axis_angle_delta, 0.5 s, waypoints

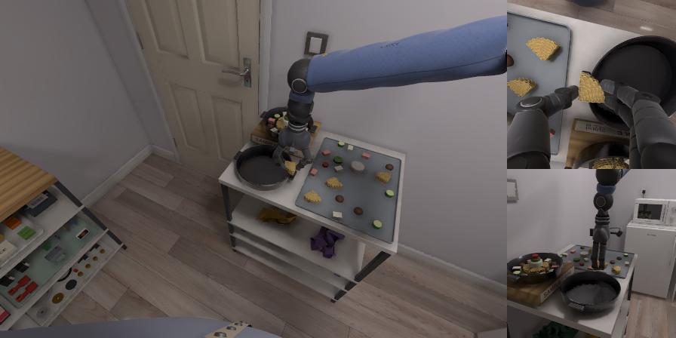R 746 83 97, 0 0 -100, 0 100 0, 38, tips 0 -32 176, 15 24 178, -15 33 178. Camera 133 23 741, 63 22 -75, 32 -95 0

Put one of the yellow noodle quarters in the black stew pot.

position: -0.1 13.2 -1.0; rotation: 0.05 -0.01 -1.00 7.4; gripper: 2.4; thumb: 0.0 0.4 -0.1; index: 0.0 -0.3 -0.1; middle: 0.0 -0.4 -0.1
